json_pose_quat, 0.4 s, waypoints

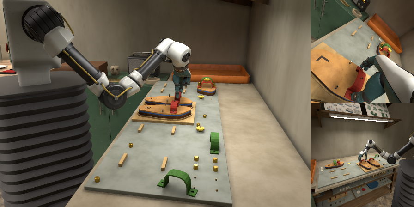R 552 -187 85, 2 -2 -100, 63 77 0, 72, tips 15 3 125, 24 91 126, 7 91 126, -10 42 57, -22 42 51. Base. Camera -97 -1127 429, 46 82 -33, 87 -49 -1
{"arm": {"position": [0.552, -0.187, 0.085], "rotation": [0.010, 0.336, 0.942, -0.005], "gripper": 0.072, "thumb": [0.015, 0.003, 0.125], "index": [0.024, 0.091, 0.126], "middle": [0.007, 0.091, 0.126], "ring": [-0.010, 0.042, 0.057], "little": [-0.022, 0.042, 0.051]}, "base": [0.000, 0.000, 0.000]}

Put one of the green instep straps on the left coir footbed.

{"arm": {"position": [0.551, -0.186, 0.105], "gripper": 0.078, "thumb": [0.015, 0.000, 0.125], "index": [0.024, 0.093, 0.125], "middle": [0.007, 0.094, 0.126], "ring": [-0.010, 0.041, 0.064], "little": [-0.021, 0.039, 0.058]}}
